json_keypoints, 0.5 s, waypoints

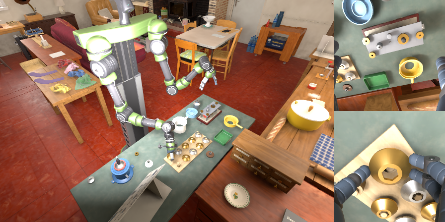R 516 -108 815, 0 0 -100, -83 56 0, 51, tips 0 -34 145, 12 34 146, -12 34 147. L 385 481 1067, 0 0 -100, 34 94 0, 126, tips 0 75 145, 12 -74 147, -12 -74 147. Base. Camera 1036 -610 1875, -55 51 -66, 70 71 -3
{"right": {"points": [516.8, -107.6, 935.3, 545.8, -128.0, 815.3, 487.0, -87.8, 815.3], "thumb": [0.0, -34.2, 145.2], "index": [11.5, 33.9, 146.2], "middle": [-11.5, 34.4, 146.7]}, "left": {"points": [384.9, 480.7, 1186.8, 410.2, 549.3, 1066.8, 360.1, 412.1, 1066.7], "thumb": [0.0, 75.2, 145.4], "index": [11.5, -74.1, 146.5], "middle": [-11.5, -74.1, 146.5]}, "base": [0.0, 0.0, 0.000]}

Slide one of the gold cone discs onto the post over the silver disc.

{"right": {"points": [462.3, -218.4, 1083.4, 477.0, -242.9, 963.4, 446.3, -195.0, 963.4], "thumb": [0.0, -29.7, 144.5], "index": [11.5, 31.0, 145.7], "middle": [-11.5, 31.0, 146.0]}, "left": {"points": [384.8, 480.5, 1186.8, 410.1, 549.2, 1067.0, 360.0, 412.0, 1066.7]}, "base": [-0.1, 0.1, 0.000]}
